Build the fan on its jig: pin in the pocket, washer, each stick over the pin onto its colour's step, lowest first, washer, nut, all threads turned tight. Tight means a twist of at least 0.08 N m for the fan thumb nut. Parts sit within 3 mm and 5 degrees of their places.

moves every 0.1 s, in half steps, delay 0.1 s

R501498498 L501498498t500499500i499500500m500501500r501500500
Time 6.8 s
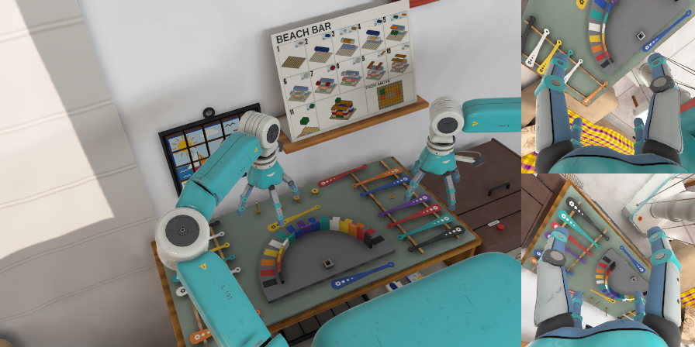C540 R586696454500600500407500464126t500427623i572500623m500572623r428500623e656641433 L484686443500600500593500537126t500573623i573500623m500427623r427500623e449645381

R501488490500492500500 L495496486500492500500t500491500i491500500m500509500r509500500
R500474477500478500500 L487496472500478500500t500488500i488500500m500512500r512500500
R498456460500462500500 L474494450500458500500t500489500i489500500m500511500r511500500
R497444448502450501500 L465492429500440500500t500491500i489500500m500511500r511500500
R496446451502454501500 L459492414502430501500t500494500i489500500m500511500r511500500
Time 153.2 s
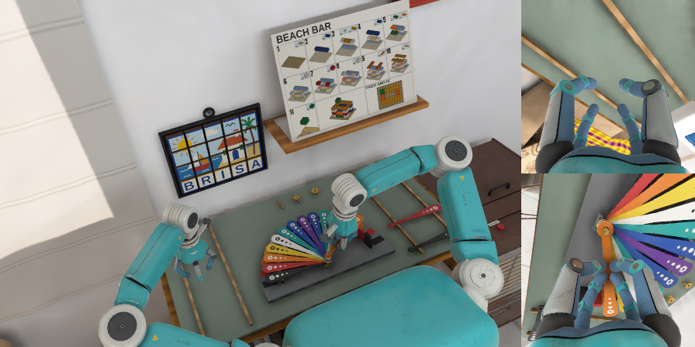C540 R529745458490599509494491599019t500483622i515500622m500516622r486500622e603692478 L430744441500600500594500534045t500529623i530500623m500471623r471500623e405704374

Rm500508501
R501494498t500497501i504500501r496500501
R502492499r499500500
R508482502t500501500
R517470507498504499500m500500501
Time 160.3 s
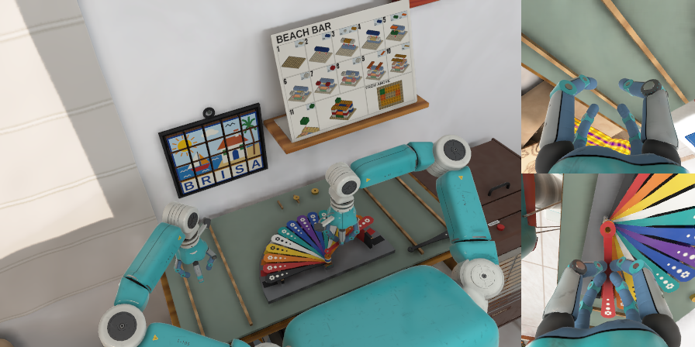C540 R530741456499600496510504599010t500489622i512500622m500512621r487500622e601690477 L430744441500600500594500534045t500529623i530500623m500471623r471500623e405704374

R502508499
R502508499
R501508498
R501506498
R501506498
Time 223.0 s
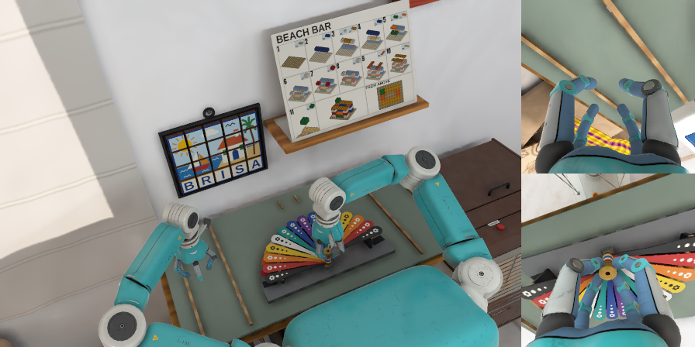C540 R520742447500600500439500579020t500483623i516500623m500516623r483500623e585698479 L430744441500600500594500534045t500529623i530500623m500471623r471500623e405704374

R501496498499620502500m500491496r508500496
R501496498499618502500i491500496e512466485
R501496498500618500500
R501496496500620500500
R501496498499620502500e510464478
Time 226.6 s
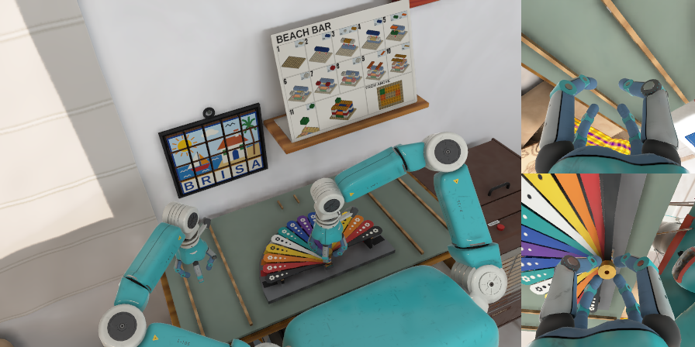C540 R520742447500600500495500400029t500478623i521500623m500521623r478500623e590672460 L430744441500600500594500534045t500529623i530500623m500471623r471500623e405704374

R500498500500388500500m500501500
R501496498500388500500
R502498499500386500500
R502498501500386500500e499530527
R501498498500386500500
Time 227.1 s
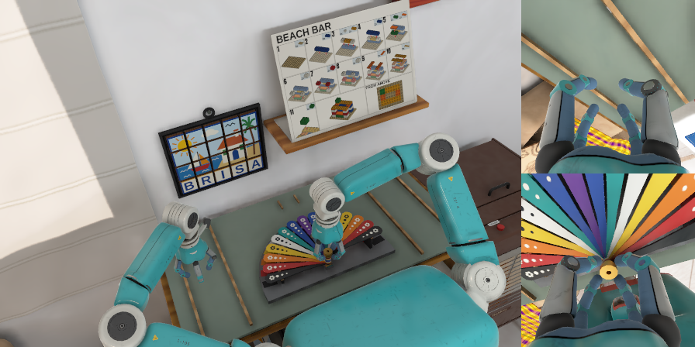C540 R520742447501600500585500447030t500478623i522500623m500522623r478500623e589681469 L430744441500600500594500534045t500529623i530500623m500471623r471500623e405704374

R501498498502386501500
R500498500500388500500
R501498498500388500500
R501498498500386500500e495532519
R501498498500386500500
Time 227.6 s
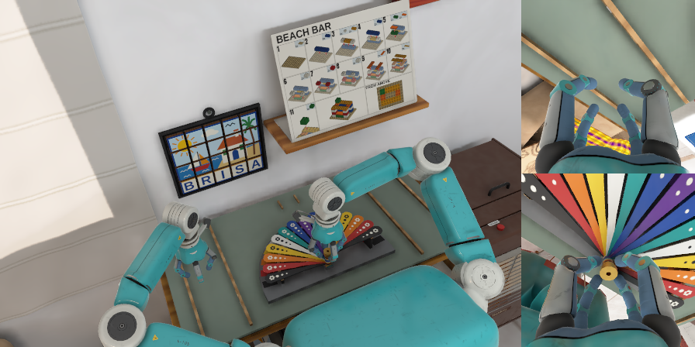C540 R520742447500600500588500548030t500478623i522500623m500522623r478500623e588690475 L430744441500600500594500534045t500529623i530500623m500471623r471500623e405704374

R501498498500386500500
R501498498500386500500
R502498501502386501500e493528513
R500498500502386501500
R501496498500386500500
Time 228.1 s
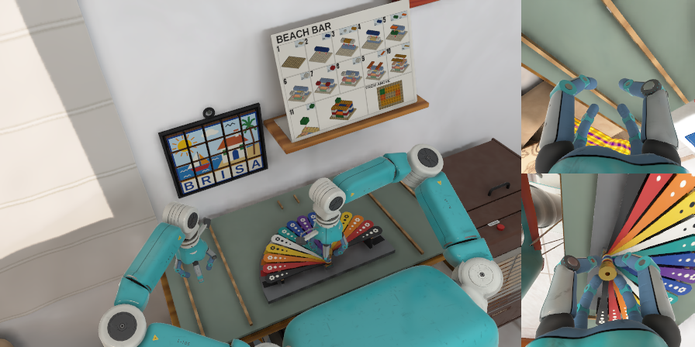C540 R520742447500600501500499600030t500478623i522500623m500522623r478500623e585699479 L430744441500600500594500534045t500529623i530500623m500471623r471500623e405704374

R501498498500388500500
R501498498500388500500e492524508
R501498498501386498500e498504501
R501496498502386501500
R501496498502386501500e500500500
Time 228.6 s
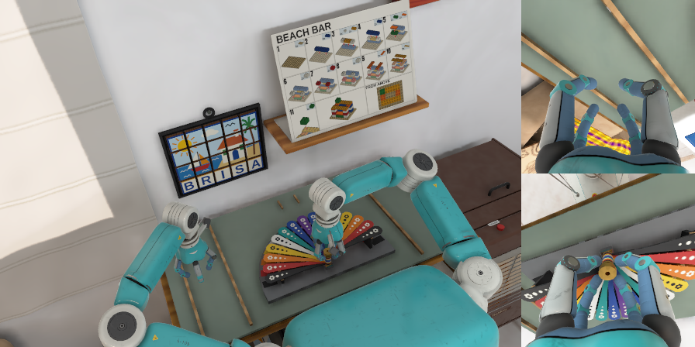C540 R520742447500600500413500549030t500478623i522500623m500522623r478500623e583704481 L430744441500600500594500534045t500529623i530500623m500471623r471500623e405704374

R501498498500386500500e500500500
R501498498501394498500
R501498498500432500500
hold
hold
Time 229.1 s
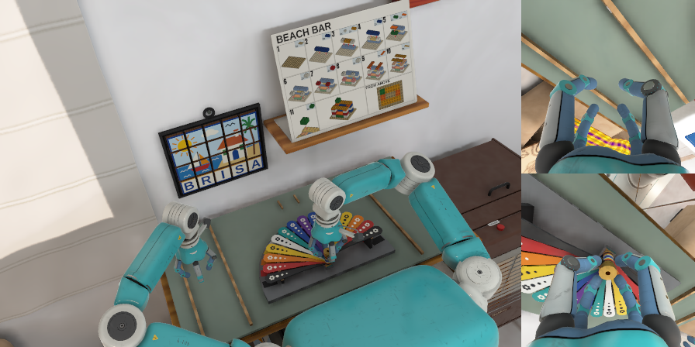C540 R520742447500600500402500479030t500478623i522500623m500522623r478500623e582706482 L430744441500600500594500534045t500529623i530500623m500471623r471500623e405704374

hold
R502498501500506500500t500504500i496500500m500496500r503500500
R502496501500518500500i495500500m500495500r504500500
R501496498500540500500t500504500
R499496498500566500500t500504500i495500500m500495500r504500500
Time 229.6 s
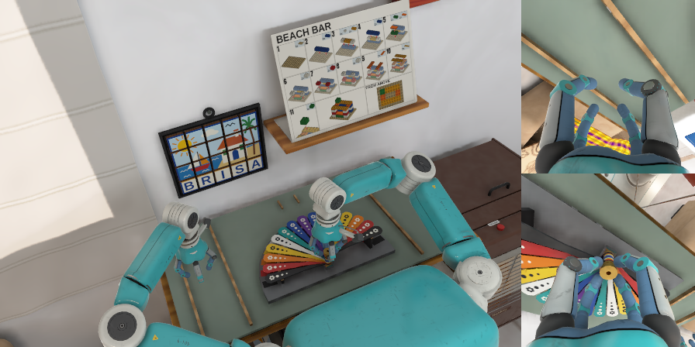C540 R520742447500600500400500494023t500482623i519500623m500518623r481500623e583705481 L430744441500600500594500534045t500529623i530500623m500471623r471500623e405704374

R501496498500592500500t500501500i499500500m500499500r504500500e507470489
R501498498500608500500t500499500r504500500
R501498498500616500500t500503499i495500498m500495498r503500499
R501498498500618500500t500507497i489500495m500489495r508500496e514464487
R501498498500620500500t500508497
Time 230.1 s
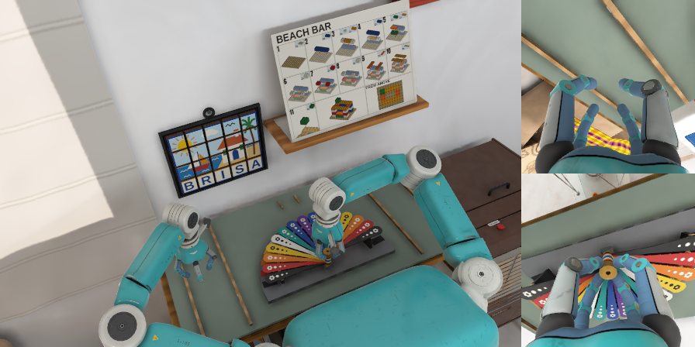C540 R520742447500600500440500580021t500482623i518500623m500517623r483500623e586697479 L430744441500600500594500534045t500529623i530500623m500471623r471500623e405704374

R501496498499620502500r508500496
R501496498499620502500e510468484
R501496498500618500500
R501496498500618500500e508462477
R501496498499620502500
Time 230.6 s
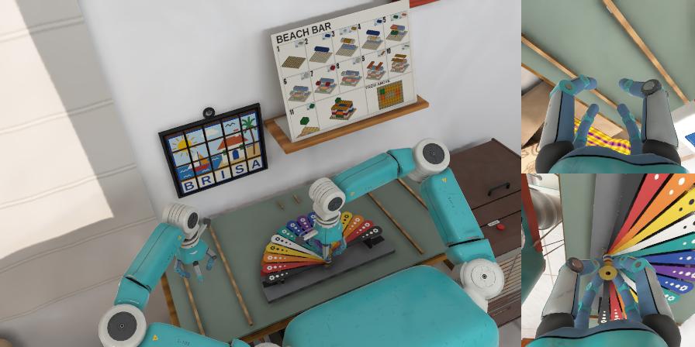C540 R520742447500600501545499589020t500483623i517500623m500517623r483500623e588688474 L430744441500600500594500534045t500529623i530500623m500471623r471500623e405704374

R501496496499620502500
R501496496498618499500e505464474
R501496498498618499500
R499496498500620500500
R501498498500620500500t500507497i490500496r509500496e503464466
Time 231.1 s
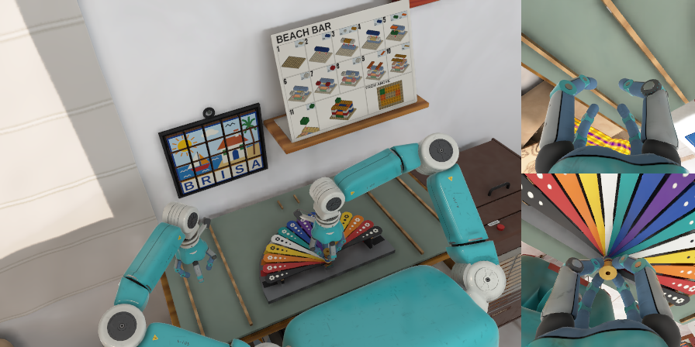C540 R520742447500600500600500499020t500483623i517500623m500517623r483500623e590678467 L430744441500600500594500534045t500529623i530500623m500471623r471500623e405704374

R501498496500618500500
R501496496500618500500i489500495m500490495
R501496498500618500500e496464460
R499498498500618500500t500508496m500489495r510500495
R499498496500618500500
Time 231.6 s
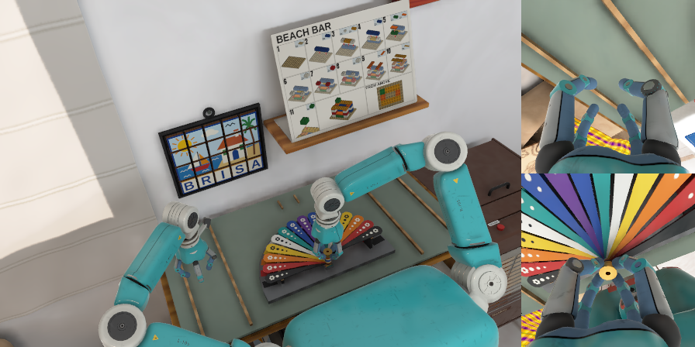C540 R520742447500600500543500410020t500483623i517500623m500516623r483500623e590669456 L430744441500600500594500534045t500529623i530500623m500471623r471500623e405704374

R501498498500618500500e497482474
R501496498500620500500i488500495e500496494
R501496498500620500500m500488495r511500495e498500499
R501498498498620499500
R501498496498618499500t500509496i487500494m500487494r512500494
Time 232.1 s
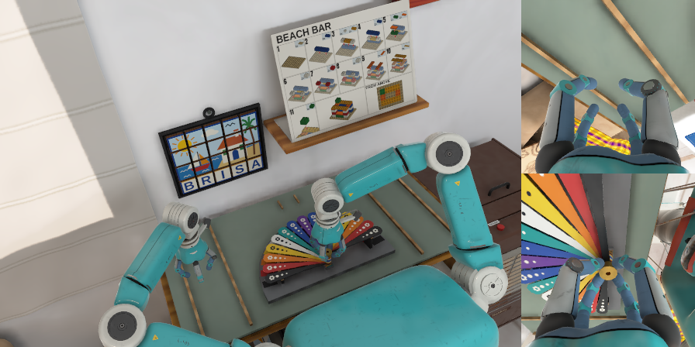C540 R520743447500600500438500421020t500483623i517500623m500516623r484500622e589665452 L430744441500600500594500534045t500529623i530500623m500471623r471500623e405704374

R501498496500610500500
R501498498500570500500
R501496498500526500500
Rt500507497i489500495m500489495r510500496
Rt500506497i491500496m500491496r508500496
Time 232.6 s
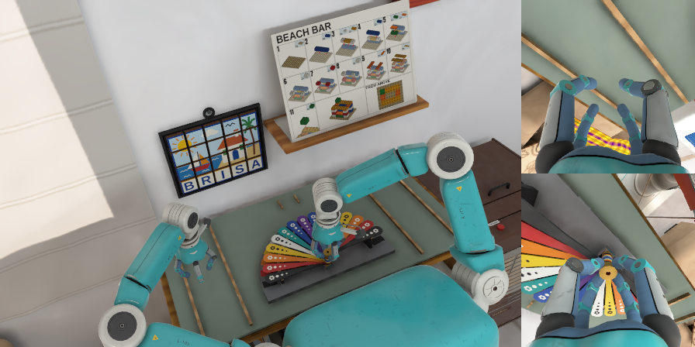C540 R520742447500600500407500464020t500483623i517500623m500516623r484500622e588662445 L430744441500600500594500534045t500529623i530500623m500471623r471500623e405704374

Rt500505498i493500497m500493497r506500497
R501498498500496500500t500502499i498500499m500498499r502500499
R501498498500492500500t500499500i501500500m500501500r499500500
R501498498500480500500t500498500i502500500m500502500r498500500
R501498498500464500500t500497500i503500500m500503500r497500500
R501498498500432500500t500497500i503500500m500503500r497500500
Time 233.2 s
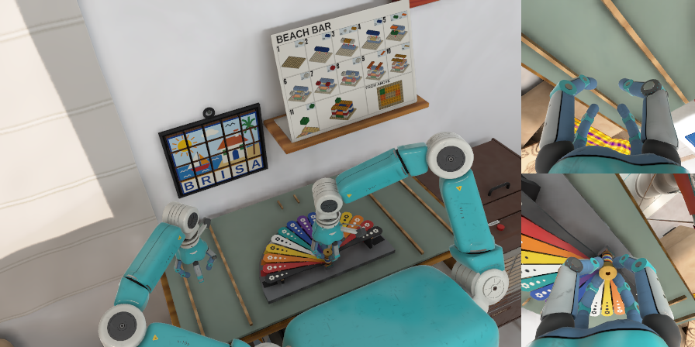C540 R520743447500600500411500454023t500481623i518500623m500518623r481500623e588663447 L430744441500600500594500534045t500529623i530500623m500471623r471500623e405704374

R500496500500404500500i503500500m500503500e510534556
R502496501500394500500m500503500
R502498501502392501500i502500500
R501498498502390501500
R500498500500390500500
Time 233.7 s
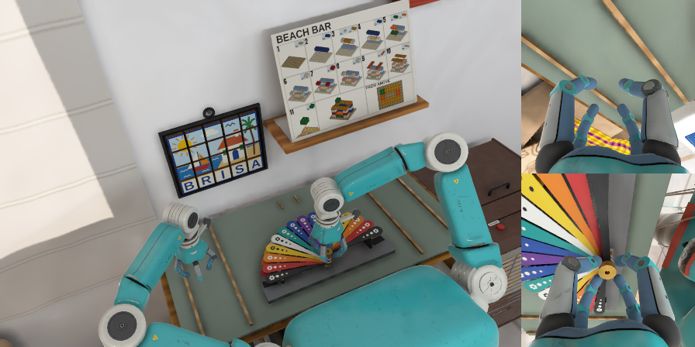C540 R520742447500600501482501402030t500479623i522500623m500522623r479500623e590672460 L430744441500600500594500534045t500529623i530500623m500471623r471500623e405704374

R500498500500390500500t500499500r499500500
R501496498500390500500
R502496499500390500500
R502498501500390500500
R500498500500390500500
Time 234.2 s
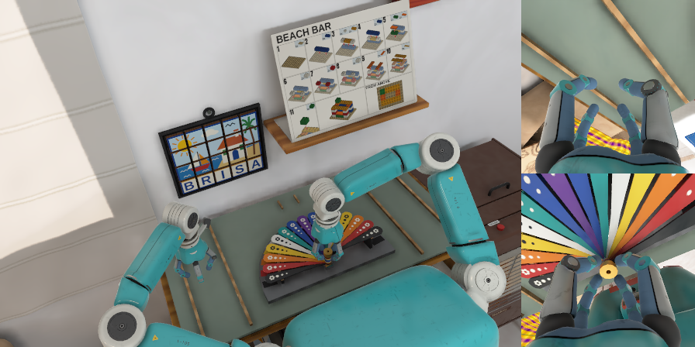C540 R520742447500600500575500434031t500478623i522500623m500522623r478500623e589682470 L430744441500600500594500534045t500529623i530500623m500471623r471500623e405704374

R501498498500390500500e496530522
R501498498502390501500
R501498498502398501500
R501498498500436500500
hold
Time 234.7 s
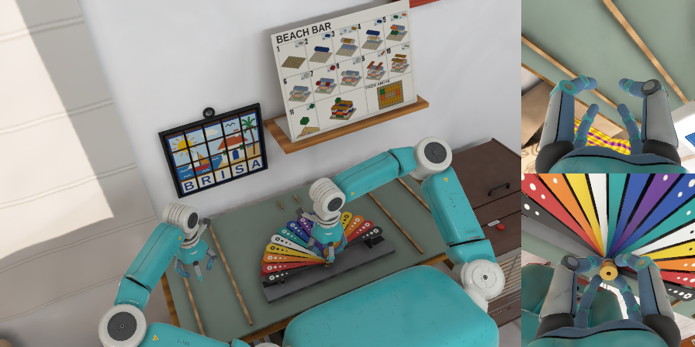C540 R520743447500600501597500524031t500478623i522500623m500522623r478500623e588689475 L430744441500600500594500534045t500529623i530500623m500471623r471500623e405704374

R501498498500496500500
R501498498
hold
R501496498500502500500t500504500i495500500m500495500r503500500
R502496499500508500500t500505500r504500500
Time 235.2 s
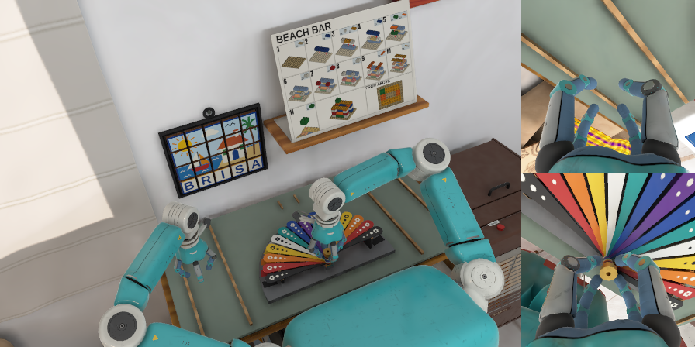C540 R520743447500600500596500529031t500478623i522500623m500522623r478500623e588689475 L430744441500600500594500534045t500529623i530500623m500471623r471500623e405704374

R502496499500518500500t500505500i495500500m500495500
R501496496500540500500t500505500i494500500m500494500r504500500
R501496496500564500500t500501500i494500500m500499500r504500501
R501496498500586500500i499500499r505500500e507470481
R501498498500602500500t500503499i496500498m500495498r502500499
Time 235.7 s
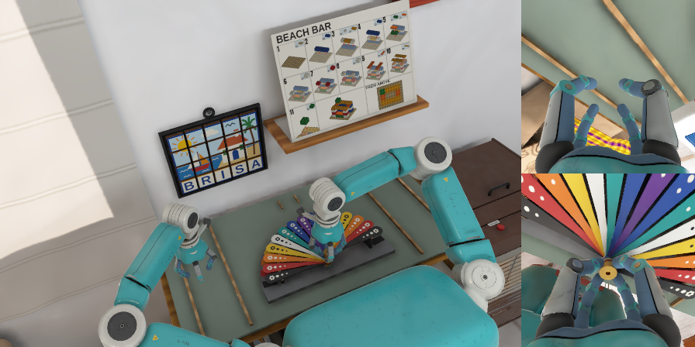C540 R520742447500600500600500491022t500483624i517500624m500518624r482500624e589685472 L430744441500600500594500534045t500529623i530500623m500471623r471500623e405704374

R501498498500608500500t500507498i491500496m500490496r507500496
R501498498500604500500t500510495i485500493m500485493r511500493e505468474
R501496498500582500500t500510495i485500492m500485492r513500493
R501496496500558500500i486500493m500485493r512500494
R501496498499544502500
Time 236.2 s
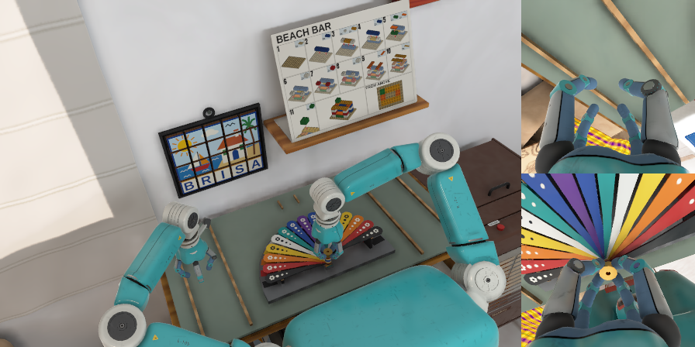C540 R520742447501600500558500418018t500484623i516500623m500516623r484500622e590678467 L430744441500600500594500534045t500529623i530500623m500471623r471500623e405704374

R501496498499542502500m500486493
R501496498500542500500
R501496496500542500500
R499496498500540500500
R501496498500540500500
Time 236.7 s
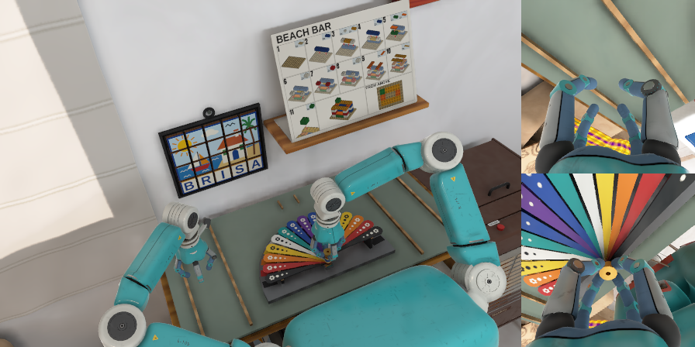C540 R520742447500600500521500402018t500484623i516500623m500516623r484500622e590675464 L430744441500600500594500534045t500529623i530500623m500471623r471500623e405704374

R501496498500542500500
R501496496500542500500e499482481
R501496496500542500500
R501496496500542500500
R501498498500542500500
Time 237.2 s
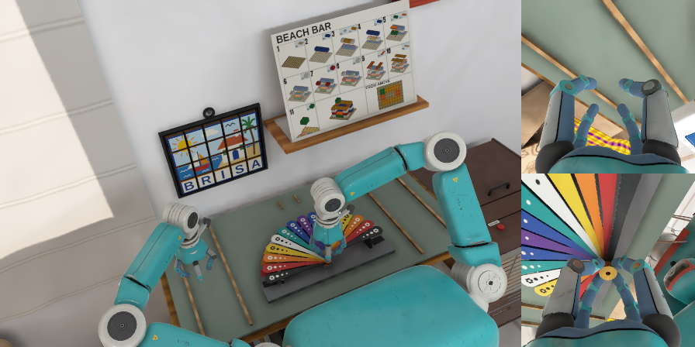C540 R520742447500600500482500402018t500484623i516500623m500516623r484500622e590671459 L430744441500600500594500534045t500529623i530500623m500471623r471500623e405704374

R501496498500540500500
R499496498500540500500
R499496498500542500500r511500495
R501496496500542500500
R501496496500540500500
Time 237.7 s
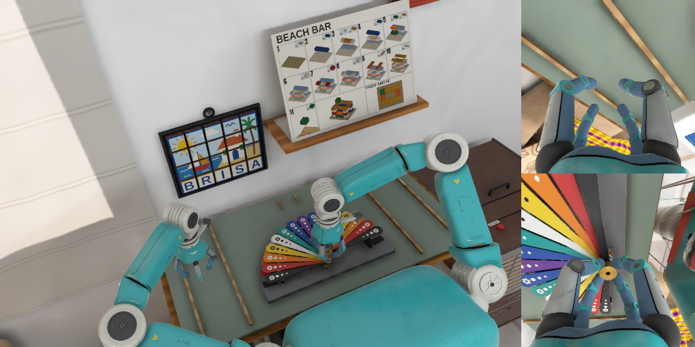C540 R520742447500600501445501416018t500484623i516500623m500516623r484500622e590668456 L430744441500600500594500534045t500529623i530500623m500471623r471500623e405704374

R501498496500530500500
R501498498500500500500
hold
hold
hold
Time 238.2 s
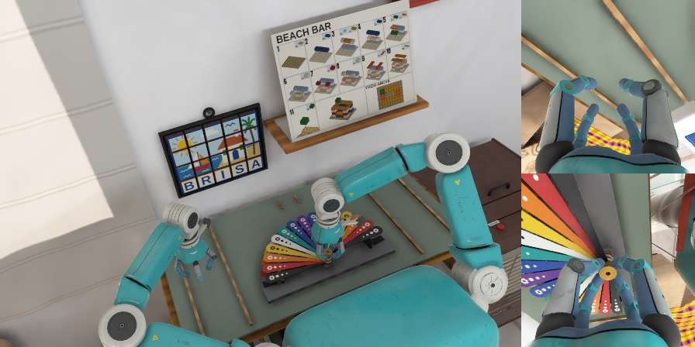C540 R520742447500600500436500423018t500484623i516500623m500516623r484500623e590667455 L430744441500600500594500534045t500529623i530500623m500471623r471500623e405704374

hold
Rm499486493r510500495
Rt500504498i493500497m499493497r505500498
Rt500499500i501500500m500501500r499500500
Rt500498500i502500500m500502500r498500500
Rt500497500i503500500m500503500r497500500
Rt500497500i503500500m500504500r496500500
R501496498t500491500i509500500m500509500r492500500
R501494498t500490500i511500500m500511500r491500500
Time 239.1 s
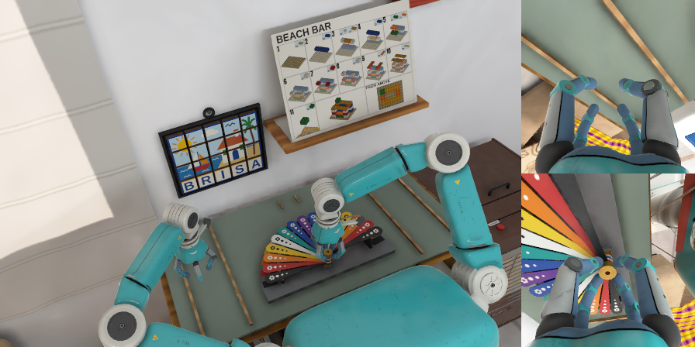C540 R520742447500600500436500423026t500480623i519500623m500520623r480500623e590667455 L430744441500600500594500534045t500529623i530500623m500471623r471500623e405704374

R501490498
R504478499m500505500r495500501
R512464503500498500500
R536454512500490500500r498500500
R560450522500482500500e572504519
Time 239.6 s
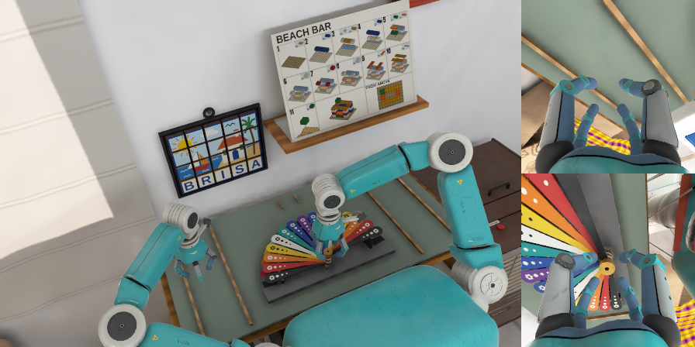C540 R522737448500600500438500422045t500471623i529500623m500529623r471500623e595666455 L429744441500600500594500534045t500529623i530500623m500471623r471500623e405704374

R581454530500478500500e589518530
R590462534500476500500
R587470531500476500500
R578474527500478500500
R557482519501484498500
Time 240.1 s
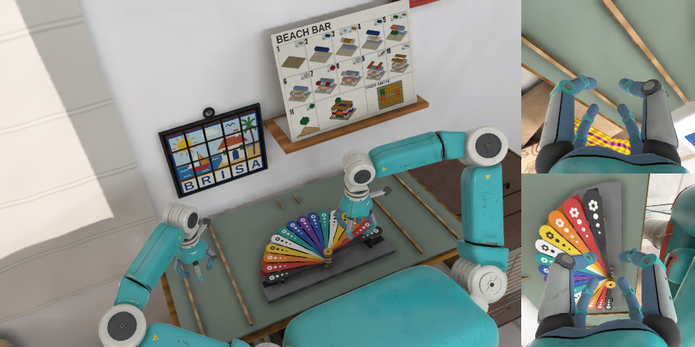C540 R544727456499600500456500410045t500471623i529500623m500529623r471500623e619671460 L430744441500600500594500534045t500529623i530500623m500471623r471500623e405704374

R538488514501490498500
R517492505500494500500
R506496500500498500500
hold
hold
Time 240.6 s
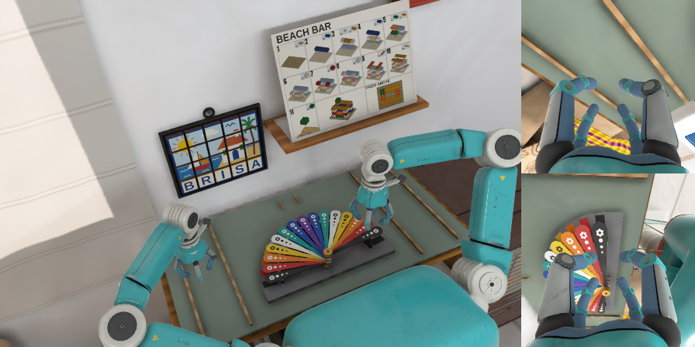C540 R551725459500600500462500407045t500471623i529500623m500529623r471500623e624673460 L430744441500600500594500534045t500529623i530500623m500471623r471500623e405704374

hold
hold
hold
hold
hold
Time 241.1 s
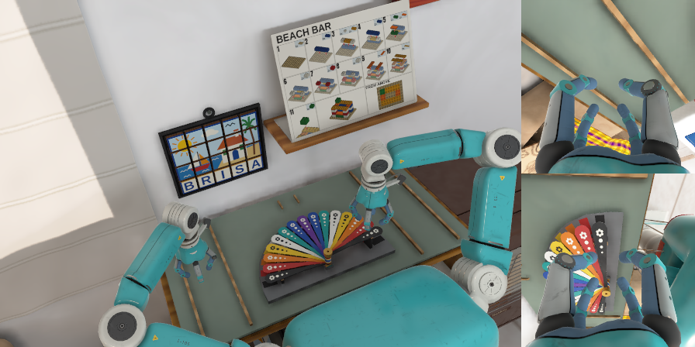C540 R550725459500600500462500408045t500471623i529500623m500529623r471500623e624673460 L430744441500600500594500534045t500529623i530500623m500471623r471500623e405704374

hold
hold
hold
hold
hold
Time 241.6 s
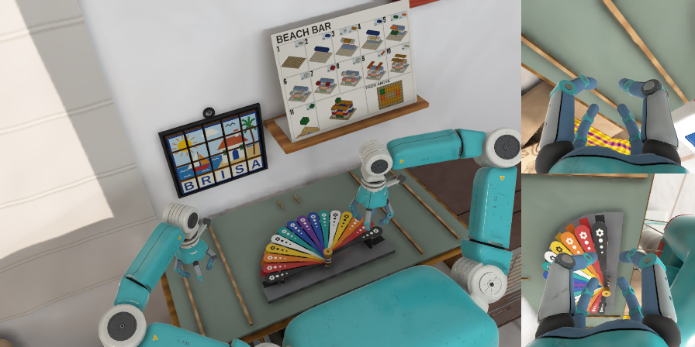C540 R550725459500600500462500408045t500471623i529500623m500529623r471500623e624673460 L430744441500600500594500534045t500529623i530500623m500471623r471500623e405704374

done
